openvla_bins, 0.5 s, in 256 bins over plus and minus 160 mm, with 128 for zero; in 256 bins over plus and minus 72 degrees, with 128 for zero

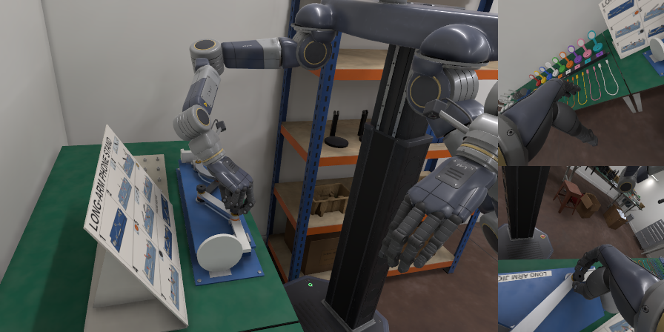R -34 102 904, -7 88 47, 93 22 -28, 20, tips 14 28 124, 24 62 125, 6 64 125, -10 41 58, -21 40 53. L 249 113 536, -6 88 47, 86 -19 47, 96, tips 15 12 123, 21 -106 124, 4 -106 125, -13 -107 122, -28 -104 102. Base. Camera 613, 6 -88 -47

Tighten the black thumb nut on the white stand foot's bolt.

128 128 128 123 185 158 17 126 117 131 129 133 129 128 134 130 128 128 128 128 128 128 128 128 128 128 128 128 255 128 128 128 128 128 128 128 128 128 128 128 128 128 128 128 128 128 128
